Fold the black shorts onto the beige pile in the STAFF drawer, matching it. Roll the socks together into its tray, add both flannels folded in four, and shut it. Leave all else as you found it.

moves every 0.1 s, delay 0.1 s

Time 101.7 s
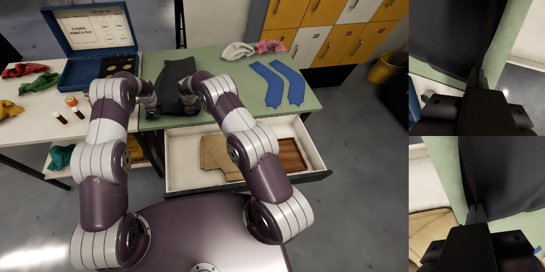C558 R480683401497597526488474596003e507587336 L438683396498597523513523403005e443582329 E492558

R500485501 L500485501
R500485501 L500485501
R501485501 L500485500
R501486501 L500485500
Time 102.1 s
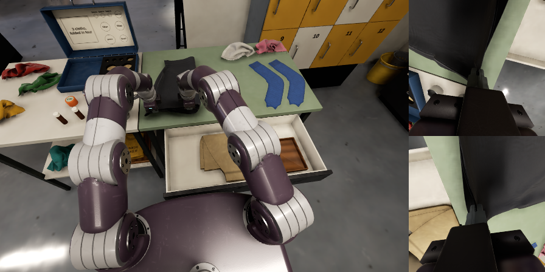C558 R480676402497597526488474596003e507583335 L438677397497597522512523403004e443578328 E492558

R500491500 L500490500
hold
hold
hold
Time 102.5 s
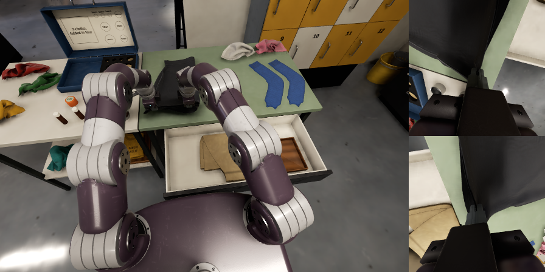C558 R479674402497597525488474596003e507581334 L438674398497597522513523403004e443576327 E492558

R501499499
R501497499 L501497499
R500488502503500501500 L500487501503500500500
R500477504505500501500 L500477504505500501500
R500472504505500501500 L500472504506500501500
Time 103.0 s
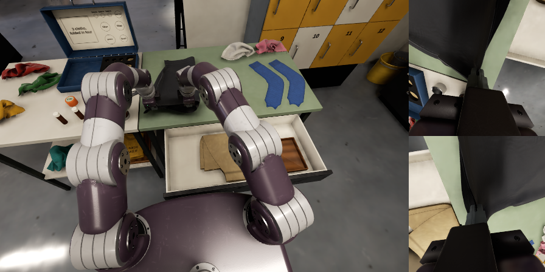C558 R479672403496596527488472595003e508580333 L438672398497597524513524404004e443575326 E492558

R500472505506500501500 L500472504506500501500
R500473505506500500500 L499473505506500501500
R500472505505500500500 L499473505506500501500
R500472505505500501500 L499472504506500501500
